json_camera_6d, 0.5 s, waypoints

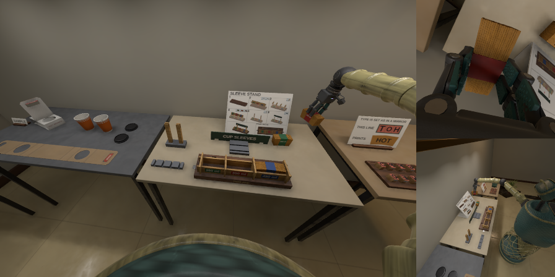R 672 -170 875, -5 62 79, -98 13 -16, 48. Base. Camera 1444, 0 -75 -66
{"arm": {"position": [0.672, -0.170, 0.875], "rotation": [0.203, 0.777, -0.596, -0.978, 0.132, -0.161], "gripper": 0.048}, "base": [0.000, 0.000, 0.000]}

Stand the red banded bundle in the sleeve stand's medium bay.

{"arm": {"position": [0.650, -0.198, 0.833], "rotation": [0.259, 0.767, -0.587, -0.964, 0.175, -0.198], "gripper": 0.043}, "base": [0.000, 0.000, 0.000]}
